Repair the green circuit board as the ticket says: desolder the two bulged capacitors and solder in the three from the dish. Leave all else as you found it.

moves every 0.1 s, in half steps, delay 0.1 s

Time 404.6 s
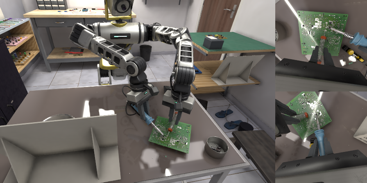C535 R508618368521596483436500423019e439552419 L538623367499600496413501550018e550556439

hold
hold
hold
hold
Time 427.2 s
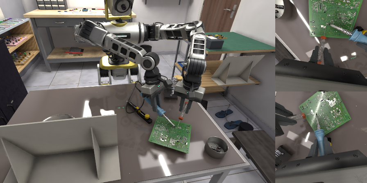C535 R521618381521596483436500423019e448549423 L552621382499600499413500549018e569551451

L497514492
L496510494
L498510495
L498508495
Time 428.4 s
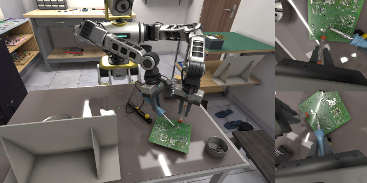C535 R521618381520596483436500423019e448549423 L551623380499600498413500549018e567552449

hold
hold
hold
hold
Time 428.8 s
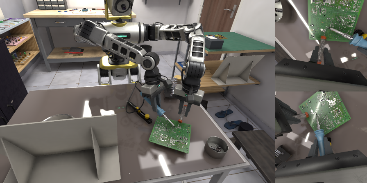C535 R521618381520596483436500423019e448549423 L551623380499600498413500549018e567552449

hold
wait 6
L499506502
L502502505
L504496511e502488505
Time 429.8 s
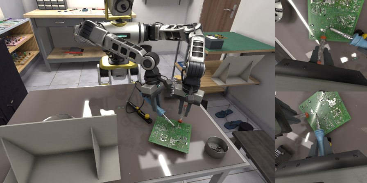C535 R521618381520596483436500423019e448549423 L551623380499600498413500549018e567552449

L506490511
L505486509
R497496501 L502492505
R496490503 L502496501
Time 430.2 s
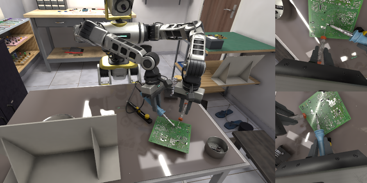C535 R521618381520596483436500423019e448549423 L552622382500600499413500549018e568550450

R496486503
R496486503
R500490500
R500496500
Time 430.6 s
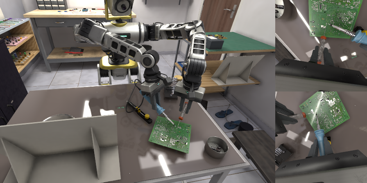C535 R521616382520597483436500423019e447548423 L552621382499600500413500549018e568550451

hold
hold
R504506502502500501500 L500500504502500496500
R505512503 L503500508504500497500
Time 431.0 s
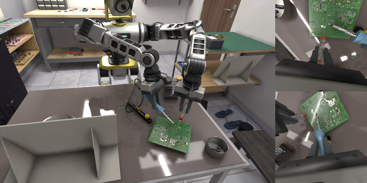C535 R521616382520597483436500423019e447547423 L552621382499600499413500549018e568550451

R505514503
R504512502 L501500503503500499500
hold
hold
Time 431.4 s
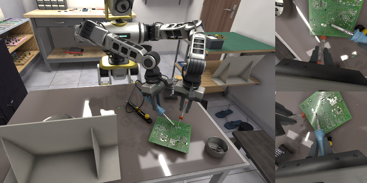C535 R522618382520597484436500423019e448549423 L552621383501600502413500549018e568550450

hold
hold
hold
hold
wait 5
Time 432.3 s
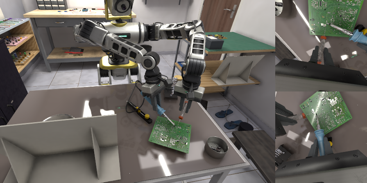C535 R522618382520597483436500423019e448549423 L552621383501600502413500549018e568550450

hold
hold
hold
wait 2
L500506496
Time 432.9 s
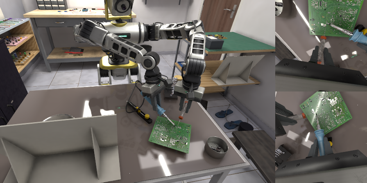C535 R522618382520597483436500423019e448549423 L552621383501600502413500549018e568550450

L497514492
L496514494
L496510494
L497508496500500500500
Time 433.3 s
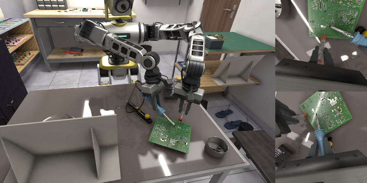C535 R522618382520597483437500423019e448549423 L552623382501600501413500549018e567551449

L497508496
L497508496
hold
hold
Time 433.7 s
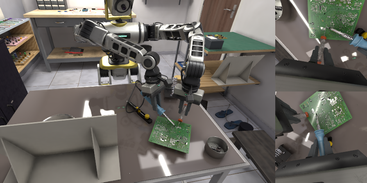C535 R522618382520597483436500423019e448549423 L551623380501600500413501549018e567551449

hold
hold
hold
hold
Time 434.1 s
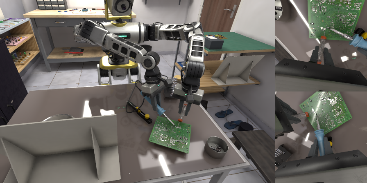C535 R522618382520597483436500423019e448549423 L551623380501600500413501549018e567551449

hold
hold
hold
hold
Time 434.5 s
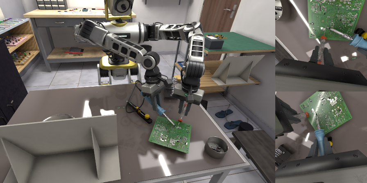C535 R522618382520597483436500423019e448549423 L551623380501600500413501549018e567551449

hold
hold
hold
hold
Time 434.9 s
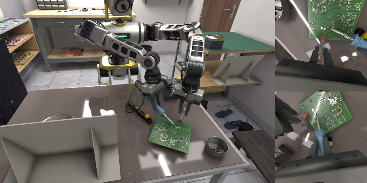C535 R522618382520597483436500423019e448549423 L551623380501600500413501549018e567551449

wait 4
L501506503
L501502507
L504496511
L506490511
R500500500 L505488509
R496492503 L504492506
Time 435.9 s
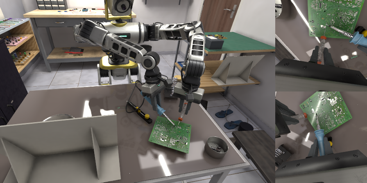C535 R522618382520597483436500423019e448549423 L552622382501600501413500549018e568550450

R496482505
hold
R500494500
hold
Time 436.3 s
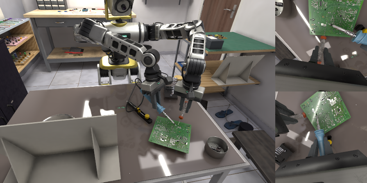C535 R521616383519597484436500423019e447547423 L552621383501600501413500549018e568550451

hold
R490470507e489472504 L500472500
R481444513e473450505 L498444499
R465442513499498497500 L493434506500502500500
R453462507498494495500 L484444510499504502500
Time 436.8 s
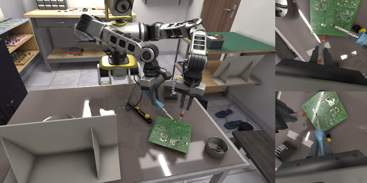C535 R519610384520597484436500423019e445542424 L552615383501600501413500549018e568547451

R427488495494488489500 L459464527500510504500
R405510491492484483500 L431480543499518506500
R393520487491484481500 L414492552498522508500
R393522487491482481500 L409498557498522510500
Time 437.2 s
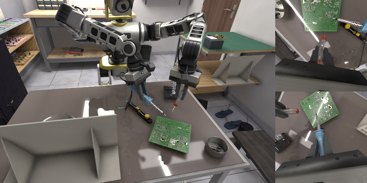C535 R503606384529594481443501418019e424534421 L543606389498600500417499556018e570541455

R393522487491482481500 L406500560498522510500e504482515
R393524487491482481500e370532514 L404500559498524510500e497482507
R394522486491482481500e374544525 L405500557498524510500e493488501
R394522486491484481500e376560533 L404500554498524510500e487492494
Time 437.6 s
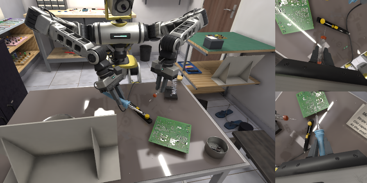C535 R480611382546587480455503411019e394539422 L523606402492600499429495570018e571537458

R393524487491484481500e382570544 L402502549498524510500e480494486
R393520487491482481500e394574552 L401504542497524512500e473496478
R391520487491482481500e410572560 L399506537497524512500e463498471
R398520487491484482500 L395508530496524509500
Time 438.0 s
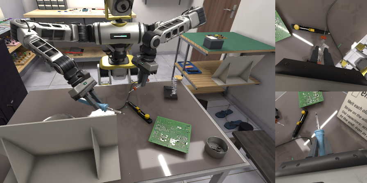C535 R456616379561577481468502405019e368554432 L501606413484599499443492582018e567536455

R439512493493490488500 L394510523494522508500
R481504498497496496500 L394510519493522510500
L392510513492524512500
L389512510493524510500
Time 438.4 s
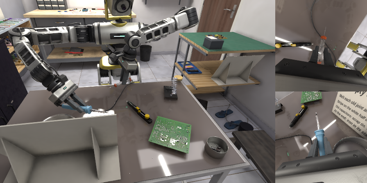C535 R442618378569570482475500403019e358562440 L478608419477597498459492591018e554536448

L390512508493522510500e421508470
L390512508491522509500e422512474
L392512509491522509500e421522476
L392514509493522510500e420522482
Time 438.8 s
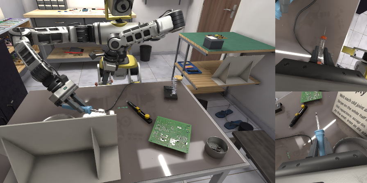C535 R442618378569570482475500403019e358562440 L453611422470595498477495597018e537539441

L396516509493522510500e422524488
L411520507492518507500e429528491
L448536502495510506500
L483546499
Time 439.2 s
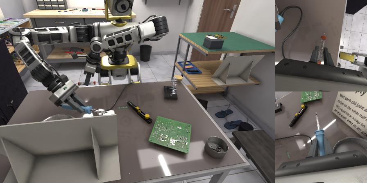C535 R442618378569570482475500403019e358562440 L433614424464593499492498600018e519545438

L501532498
hold
hold
hold
